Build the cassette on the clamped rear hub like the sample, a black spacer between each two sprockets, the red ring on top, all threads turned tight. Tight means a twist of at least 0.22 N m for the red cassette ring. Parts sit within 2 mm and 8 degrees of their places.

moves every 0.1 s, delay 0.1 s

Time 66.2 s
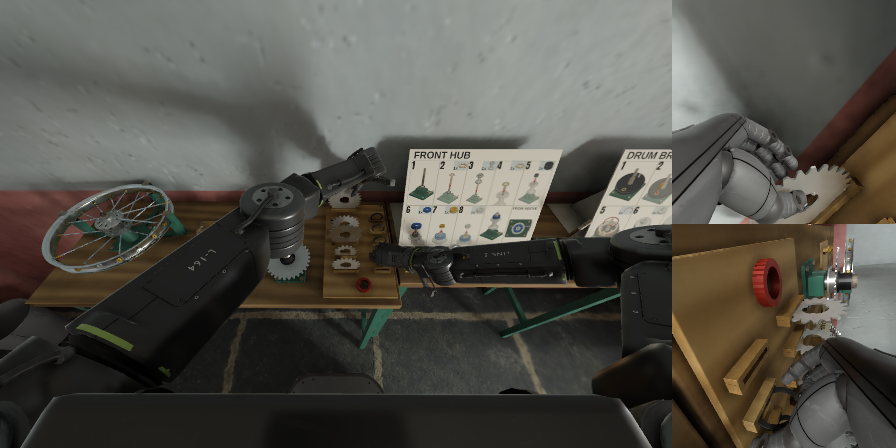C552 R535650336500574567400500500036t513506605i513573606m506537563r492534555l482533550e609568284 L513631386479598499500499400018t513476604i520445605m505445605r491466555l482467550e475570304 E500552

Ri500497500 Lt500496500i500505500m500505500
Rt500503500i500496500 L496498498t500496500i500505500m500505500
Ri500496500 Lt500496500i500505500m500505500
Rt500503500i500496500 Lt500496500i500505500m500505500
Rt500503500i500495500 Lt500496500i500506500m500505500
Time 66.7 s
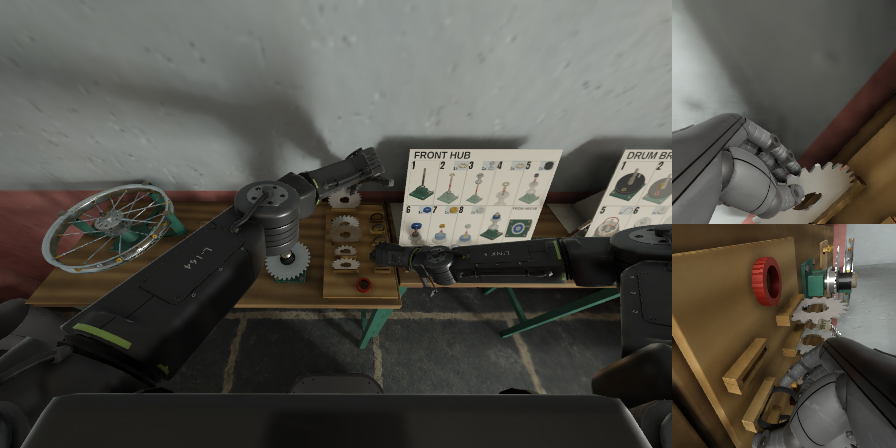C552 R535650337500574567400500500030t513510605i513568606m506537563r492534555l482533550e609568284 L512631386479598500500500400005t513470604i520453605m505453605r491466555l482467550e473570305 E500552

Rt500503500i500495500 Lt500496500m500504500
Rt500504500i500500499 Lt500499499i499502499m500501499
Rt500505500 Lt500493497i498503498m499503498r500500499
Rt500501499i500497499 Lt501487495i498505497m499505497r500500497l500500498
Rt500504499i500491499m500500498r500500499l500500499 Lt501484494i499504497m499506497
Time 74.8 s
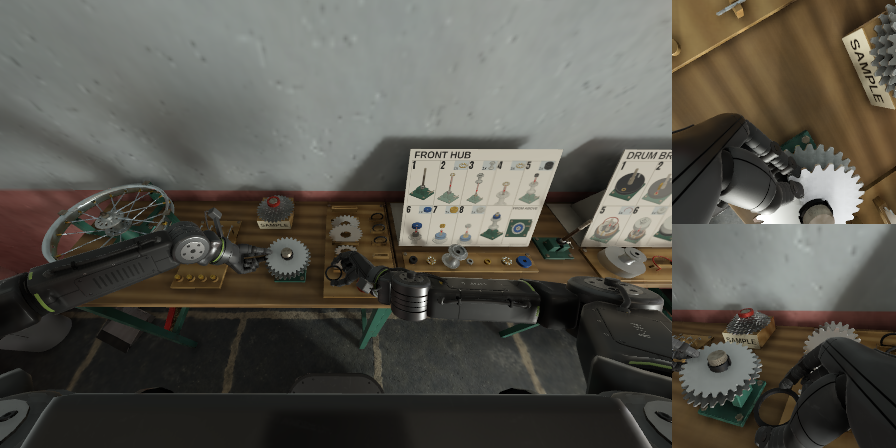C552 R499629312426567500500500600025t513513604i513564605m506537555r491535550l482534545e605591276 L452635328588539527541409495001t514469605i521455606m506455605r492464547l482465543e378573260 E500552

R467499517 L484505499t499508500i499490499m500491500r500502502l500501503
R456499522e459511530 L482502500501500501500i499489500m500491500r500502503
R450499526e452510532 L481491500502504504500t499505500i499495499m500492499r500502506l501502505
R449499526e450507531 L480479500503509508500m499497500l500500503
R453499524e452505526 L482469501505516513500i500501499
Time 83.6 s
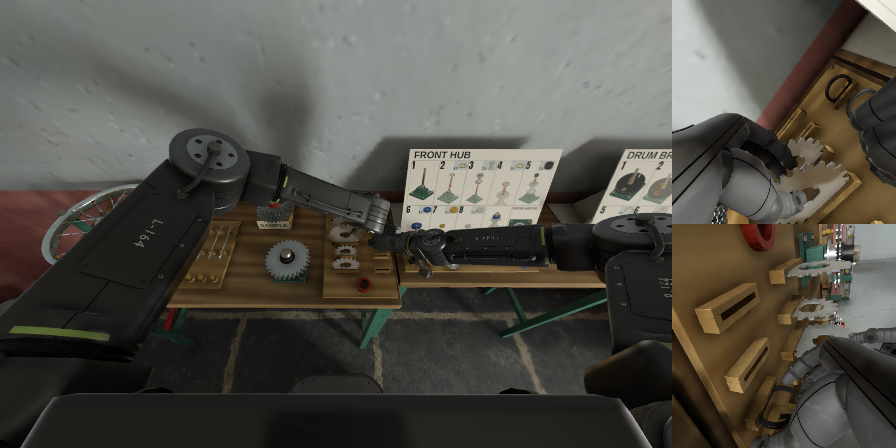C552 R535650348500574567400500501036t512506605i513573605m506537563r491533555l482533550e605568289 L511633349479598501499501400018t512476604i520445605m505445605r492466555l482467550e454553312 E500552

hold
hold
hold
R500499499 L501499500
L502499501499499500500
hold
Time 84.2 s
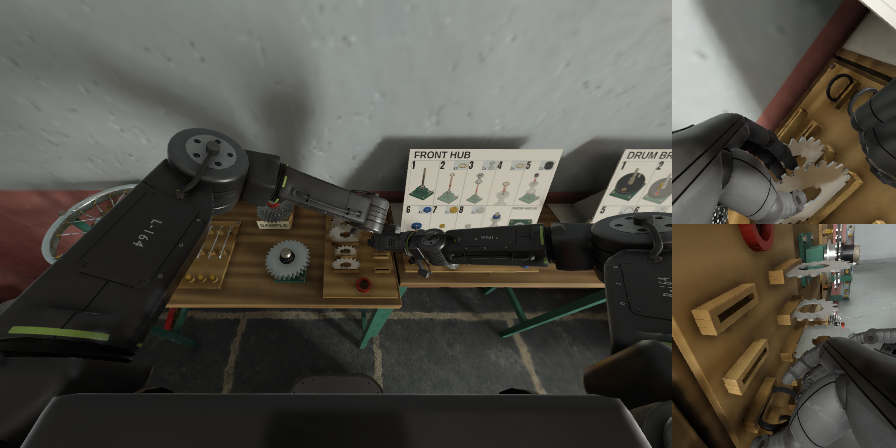C552 R535650349500574567400500501036t512506605i513573605m506537563r491533555l482533550e605568289 L511633350479598501499501400018t512476604i520445605m505445605r492466555l482467550e454553312 E500552

hold
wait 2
Rt500505500i500494500 Lt500496500i500505500m500504500
hold
Ri500494500 Lt500496500i500505500m500504500
Rt500504500i500495500 Lt500496500i500505500m500505500
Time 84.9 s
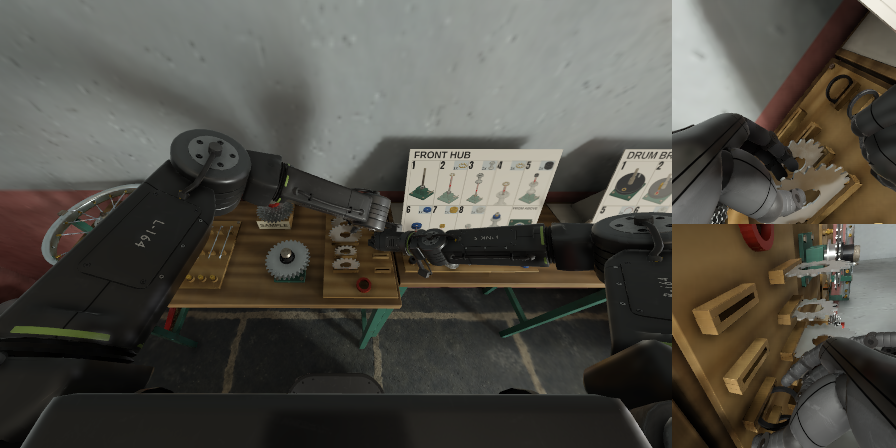C552 R535650349500574567400500501031t513509605i513569605m506537563r491533555l482533550e605568289 L512633350479598500500500400013t513474604i520448605m505448605r492466555l482467550e455553312 E500552

Rt500504500i500495500 Lt500496500i500505500
Ri500501500 Lt500496500i500505500m500505500
Rt500504500i500501500 Lt500496500i500505500m500505500
Rt500501500i500498500 Lt500496500i500504500m500505500
Rt500505499i501492499m500500498r500501499l500500499 Lm500504500
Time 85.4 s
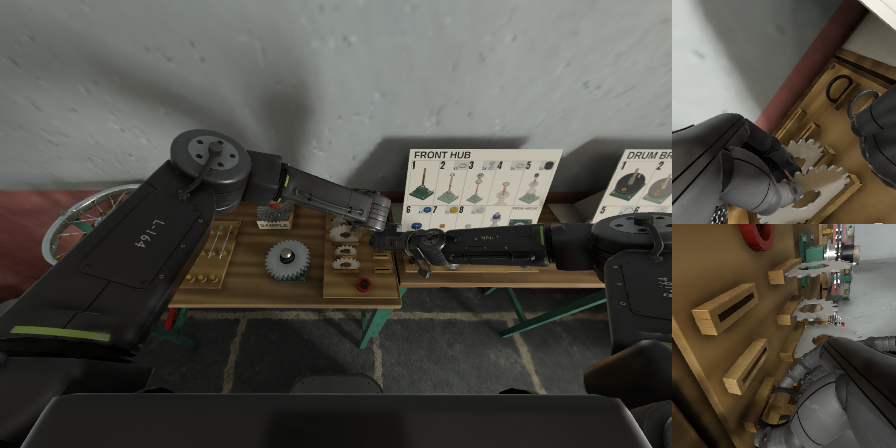C552 R535650349500574567400500501026t513513605i512567605m506537563r491533555l482533550e605568289 L512633350479598500500500400001t513468604i520455606m505454605r492466555l482467550e455553312 E500552

Rm500500497r500500498l500500498 Lt501495498i499503499m500501499
Rt500506499r500500497 Lt501489495i498505497m500503497r500500498l500500498
Rm500500497l501500498 Lt502485493i498507496m499505496
Ri500494500m500500497r500500498l501500498 Li498507497r500500497l501500498
Rr500501498 Lt502487495m499506497l501500498
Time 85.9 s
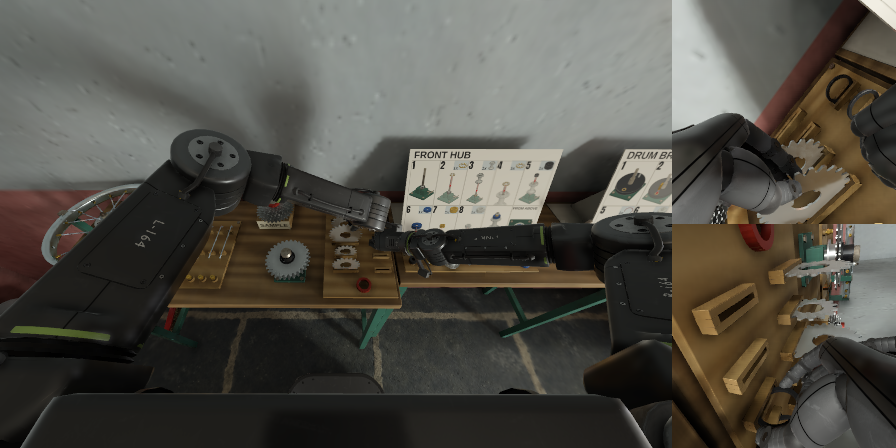C552 R535650349500574567400500501024t513514604i513565605m506537559r492534552l482533548e605568289 L512633350479598500500500400000t513467604i520456605m505456605r492466554l482467549e455553312 E500552

L499499499m500506497r500500498
Rm500500498l500501498 Li498508497r500500498l500500498
hold
Lr500500498l500500498
hold
Li498507497r500500498l500499498
hold
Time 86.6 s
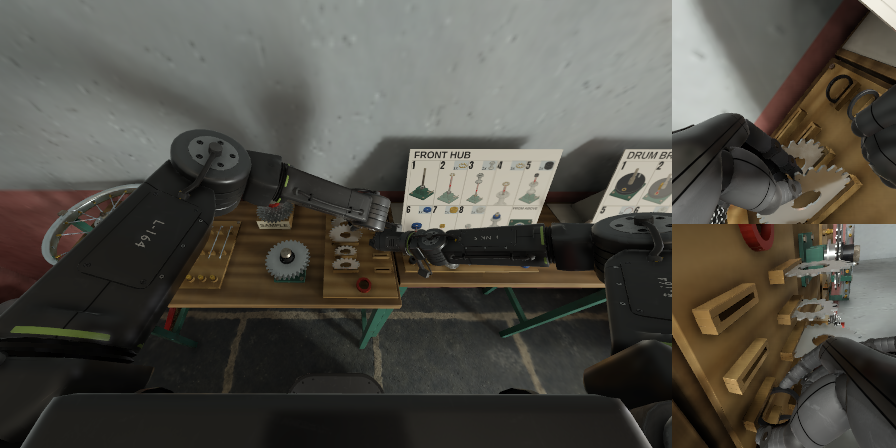C552 R535650349500574567400500501024t513514604i512565605m506537556r492534550l482534545e605568289 L512633350479598500500500400000t513467604i520457605m505456604r492466549l482467545e455553312 E500552

hold
Lr499499499l500499499
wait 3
R499495499 L499493499t501487495r500499499
R499488499 L498484499
R498477496497502502500 L493473498498496496500
R495468492492507507500 L483466498495490489500
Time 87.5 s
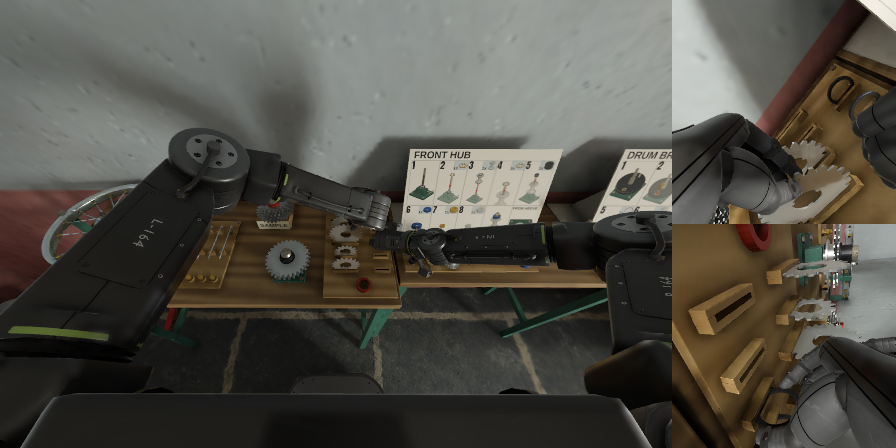C552 R535649348500574567400500501024t513514604i512565605m506537556r492534550l482534545e605567289 L512632350479598500500500400000t513467604i520457605m505456605r491465547l482465543e454552311 E500552

R491465486487512512500 L473467496491483483500
R487467481484516516500 L466474496489480480500e448486497
R486472479482519519500 L463481495488478478500e449485494
R486476478481519520500 L464486495488478478500e449488491
R487480479481520520500 L466488495488478477500e450495489
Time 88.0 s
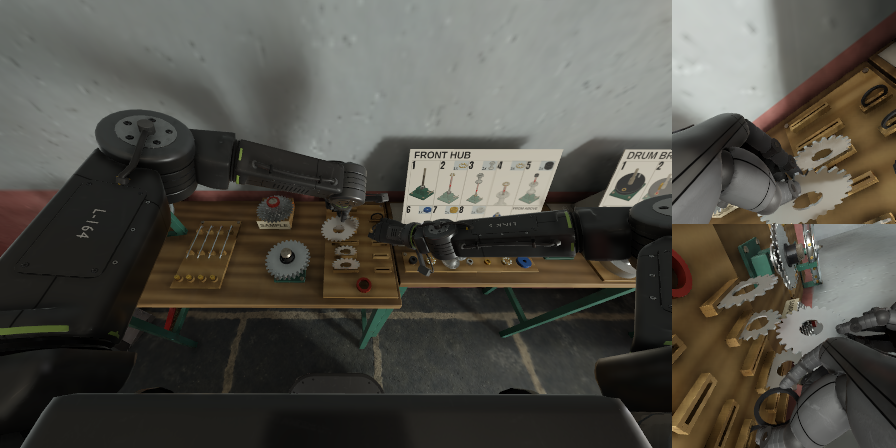C552 R532636343497584553403485519024t513514604i512565605m506537556r492534550l482534545e609558288 L503620348503599487520486403000t512467604i520457605m505456605r491465547l482465543e437546311 E500552

R487482480481519520500 L467490495488477477500
R487485481481519519500 L468491495488477477500
R485487481480519520500e505507493 L468492495488478478500e450516481
R484489481481519520500 L469492494488478478500
R484491481481519520500 L469493494488478478500
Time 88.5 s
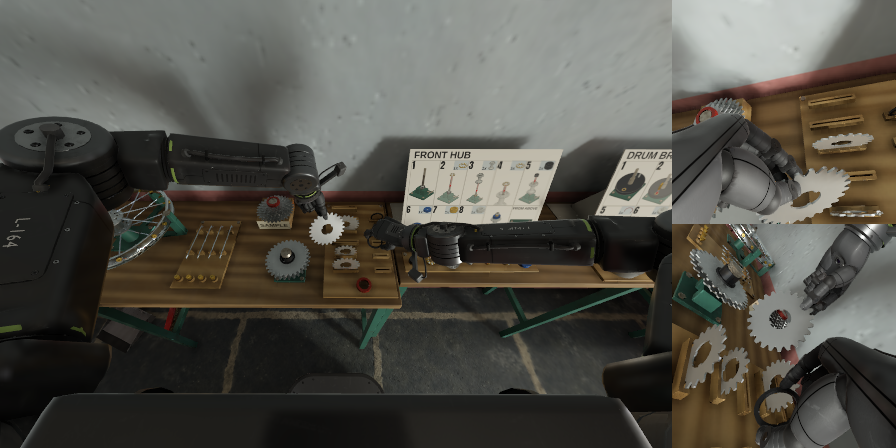C552 R526629334483594531420469551024t513514604i512565605m506537556r492534550l482534545e612559283 L490616346541589478541460418000t512467604i520457605m505456605r491465547l482465543e416547305 E500552

R483493482481519520500 L470495492488478478500
R483495482481520520500 L471496491488478478500
R481497482481520520500 L471497490488478477500
R481499482481519519500 L471498488488478477500
R479501482481519520500 L471500487489478477500
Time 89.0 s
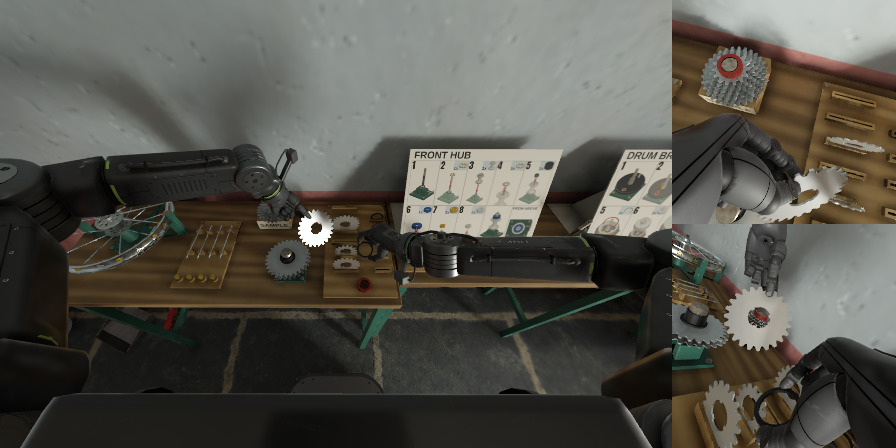C552 R518627326462592512449468580024t513514604i512565605m506537556r492534550l482534545e613567280 L479613344573566483547434442000t512467604i520457605m505456605r491465547l482465543e398553294 E500552

R478503482481519520500e493526498 L471502485489478478500
R477504481481519520500 L472504483488478478500
R475505480481519520500 L472505481488478477500
R472505478481519519500 L472507479488478477500
R470506476483518518500 L472509476488478477500
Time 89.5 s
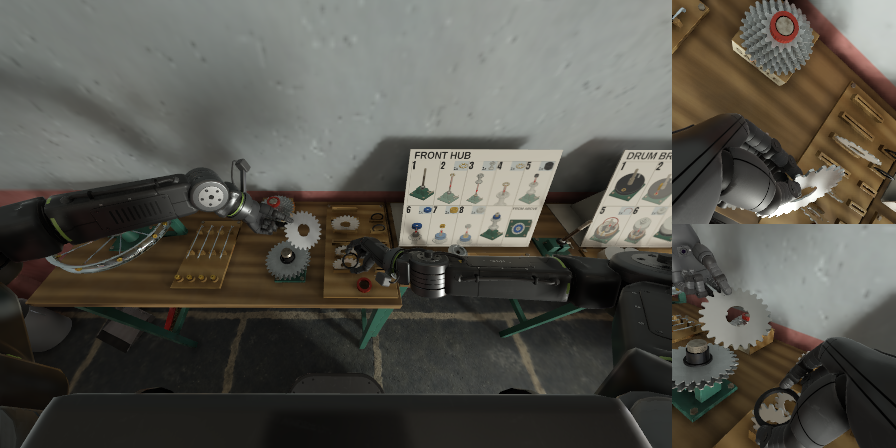C552 R508628318439579501480484597024t513514604i512565605m506537556r492534550l482534545e611578279 L468614339593537502536412469000t512467604i520457605m505456605r491465547l482465543e384559278 E500552

R475505479486514514500 L471512474489478478500t503486495r500499500
R484502486492509509500 L471514472490480480500
L476512476492484484500
L485507484
L494503493498496496500
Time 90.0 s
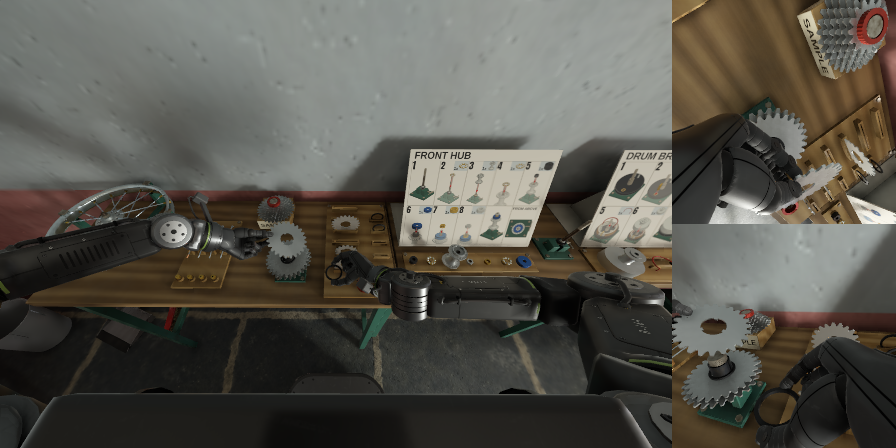C552 R499629312426567501500500600024t513514604i512565605m506537556r492534550l482534545e605590278 L457618329596510527513401491000t512467604i520457605m505456604r492464547l482465543e375562260 E500552

L499501498499499499500
L501500499
R501500499
hold
hold
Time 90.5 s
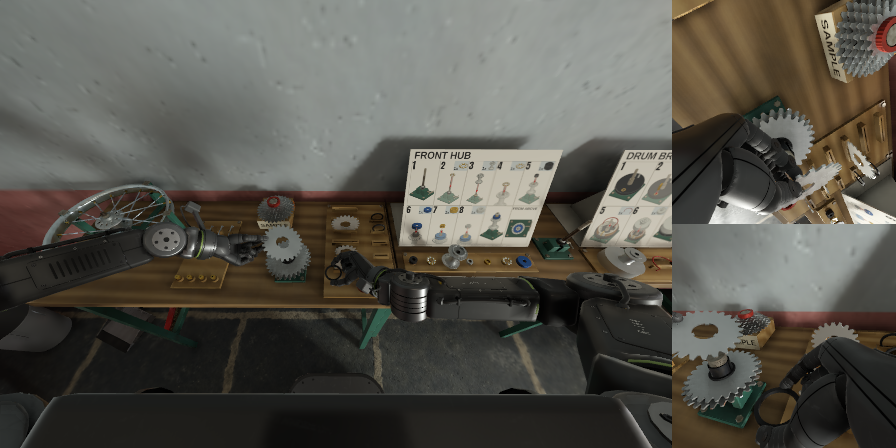C552 R499629312426567501501500600024t513514604i512565605m506537556r492534550l482534545e605590278 L455619328595507530510401493000t512467604i520457605m505456604r492464547l482465543e374562257 E500552

R501500499 L502499499
R502501498 L504499498
hold
R502500498
hold
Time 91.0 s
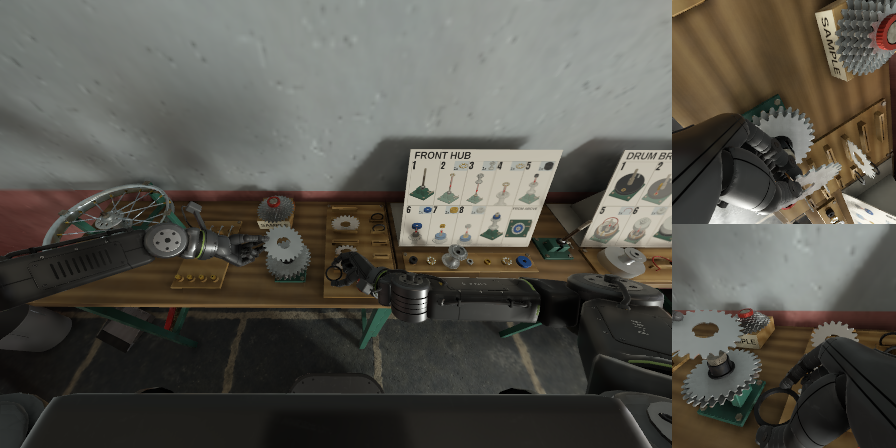C552 R499630311426567501501500600024t513514604i512565605m506537556r492534550l482534545e605590277 L456619328595508530510401493000t512467604i520457605m505456604r492464547l482465543e375562258 E500552

hold
L501500499500500499500
L500508499498500496500
L499517499496499494500
L498523499495499492500
L499523499496499493500
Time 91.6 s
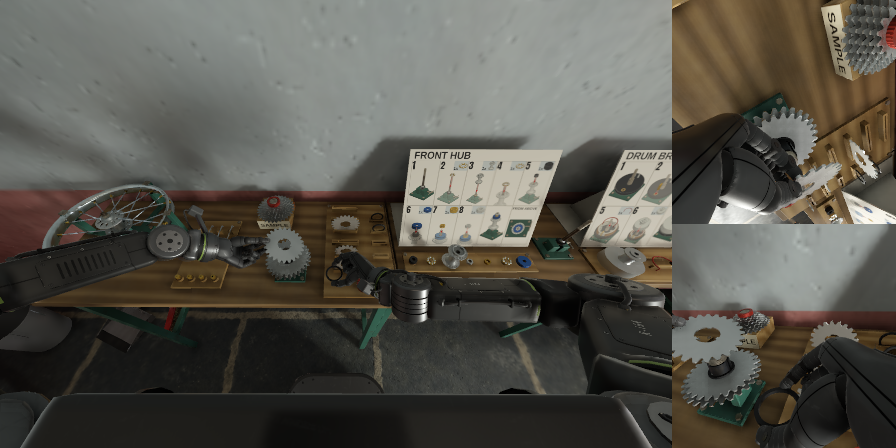C552 R499629311426567501501500600024t513514604i512565605m506537556r492534550l482534545e606590277 L455622328595504531506400496000t512467604i520457605m505456604r492464547l482465543e375563258 E500552

L500518499497499495500
L500513499t502485494m500505498
L500510499
L501509499500500501500
L501507499500500505500
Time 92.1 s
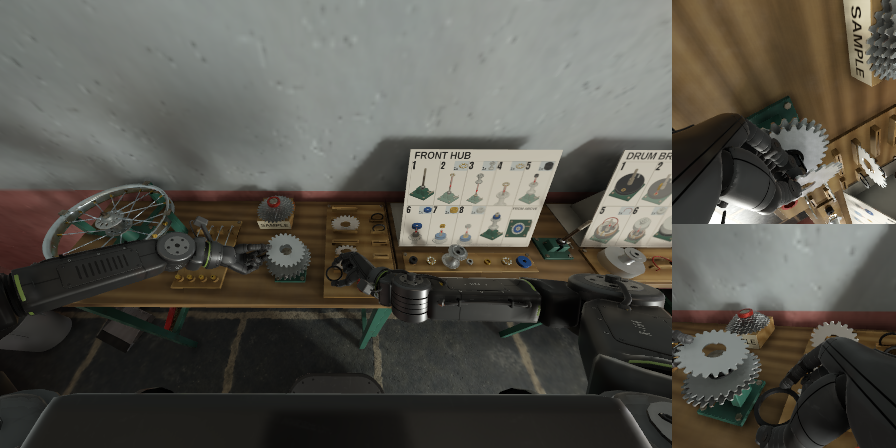C552 R499629311426567501501500600024t513514604i512565605m506537556r492534550l482534545e606590277 L455629328595500531500400499000t512467604i520457605m506456605r492464547l482465543e376568260 E500552

L501505499500500510500e501490509
L501503499500500514500
L501502499500500515500
L501502499500500516500
L501502499500500516500
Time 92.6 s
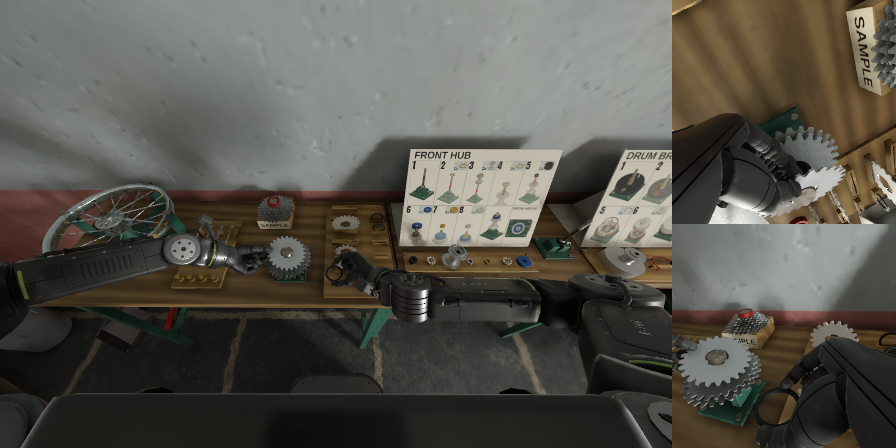C552 R499629311426567501501500600024t513514604i512565605m506537556r492534550l482534545e606590277 L455631328594515531515401500000t512467604i520457605m506456605r492464547l482465543e377565263 E500552

L501502499501500516500
L501503499501500516500
L501503500500500516500
L502503499500500515500
L501502500500500511500
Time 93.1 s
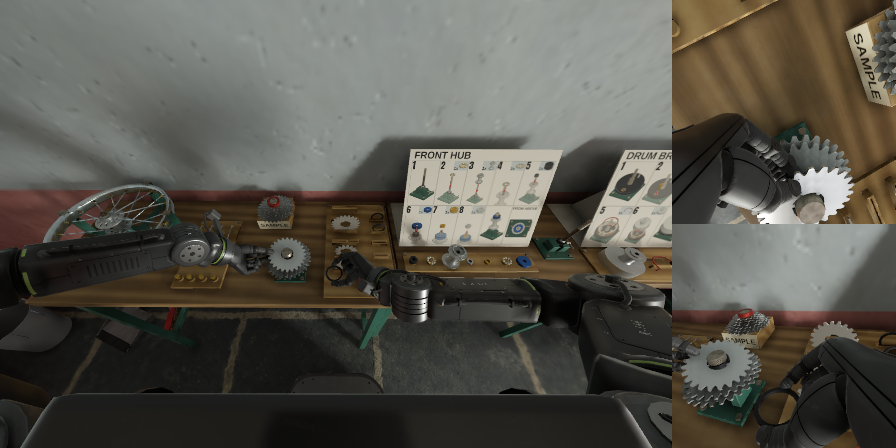C552 R499629311426567501501500600024t513514604i512565605m506537556r492534550l482534545e606590277 L455634327588536531538407499000t513466604i520457605m506456605r492464547l482465543e378562267 E500552

hold
hold
Lt503487495m499507496
hold
hold
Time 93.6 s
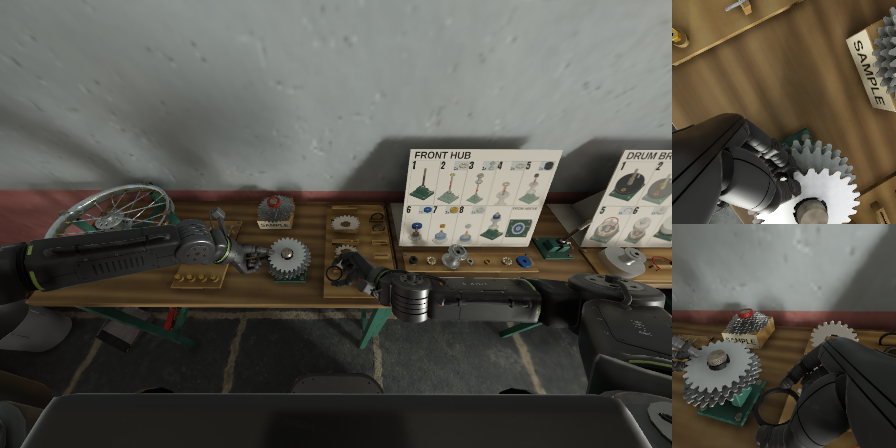C552 R499629311426567501501500600024t513514604i512565605m506537556r492534550l482534545e606590277 L455634328585542531544410499000t513466604i520457605m506456605r492464547l482465543e379561269 E500552

L501498499t501493498i499504499m499503499
L499497499t499500500i500501500m500500501
L497498499t500501500i500499500m500499500
R499499500 L495499499t500502500i500499500m500498500
R490499505 L491503499t500502499i500498499m500497499
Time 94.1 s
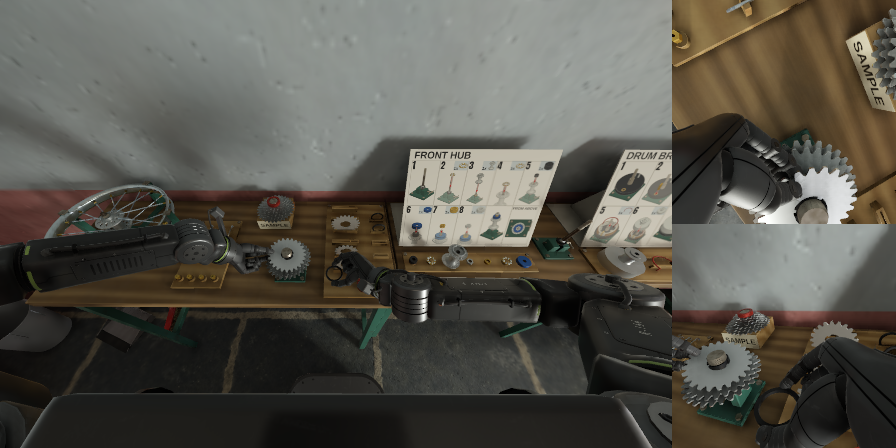C552 R499629311426567501501500600024t513514604i512565605m506537556r492534550l482534545e605590277 L454634328585542531544410499000t513468604i520455606m506455606r492464547l482465543e378561268 E500552

R479499510e481504519 L488506499t500502500i500497500m500497500
R466499517e468507528 L485506499t500508500i500490500m500492500r500501503l500500501
R456499522e459508532 L483502499t500507501i500492500m500493500l500502504
R451498526e452508533 L481491500502504504500m500494500r500502506l500501503
R449498526 L479479500504510508500m500498500
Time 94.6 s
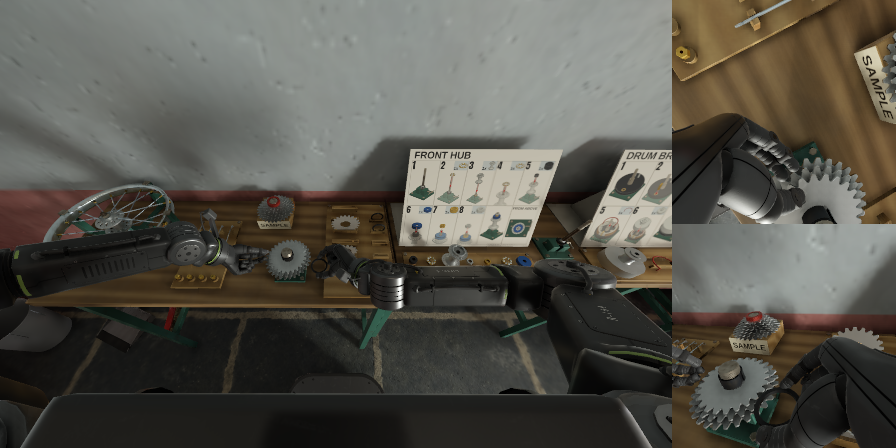C552 R488629318426567500500500600024t513514604i512565605m506537556r492534550l482534545e597592285 L449636328585542531544410499016t513475604i520447606m506447605r492465550l482466545e377561265 E500552

R452497524 L482470501505516513500r500500503l501501503
R458497521 L485465502506521516500r500500502
R467498516 L489463502507523517500r500500502l501501503
R476498512e474499512 L490464502507522517500
R486499507 L494473501505515512500r500500501l500500501e499489500
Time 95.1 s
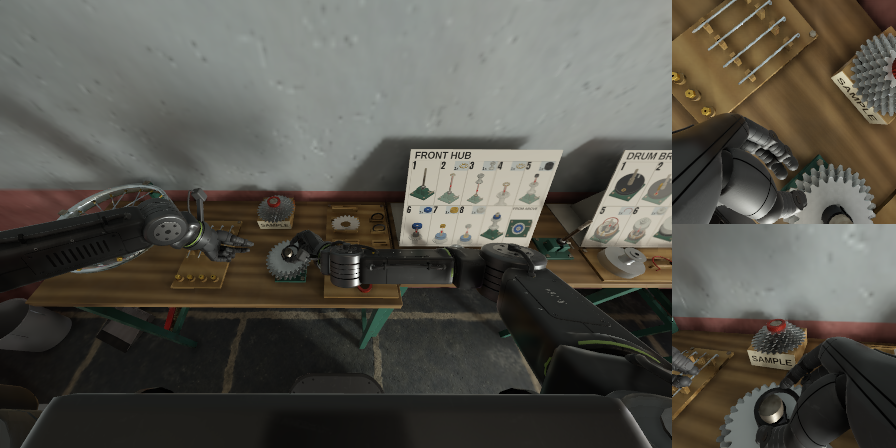C552 R470629327426567500500500600024t513514604i512565605m506537556r492534550l482534545e578595295 L441624328581557513558421479018t513476605i520446605m506445605r492466555l482468549e376556261 E500552

hold
R499499500
hold
hold
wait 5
R502503499 L505494508502507505500
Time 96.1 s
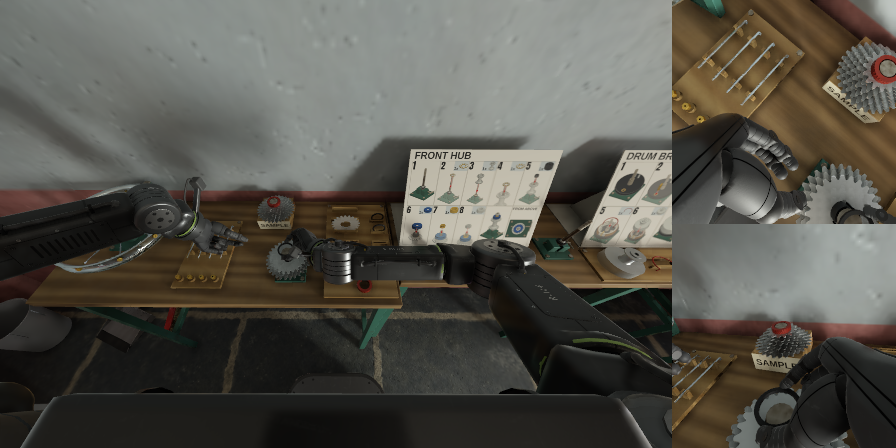C552 R467629328426567501501500600024t513514604i512565605m506537556r492534550l482534545e574595296 L440619328578563507562427471018t513476605i520446605m506445605r492466555l482468550e375554261 E500552

R502507499 L509489516504514510500
R502509499 L511486522506519515500
R501509500 L512486522507521517500
R501508499 L511487520507522517500
R500507498 L511487518507522517500
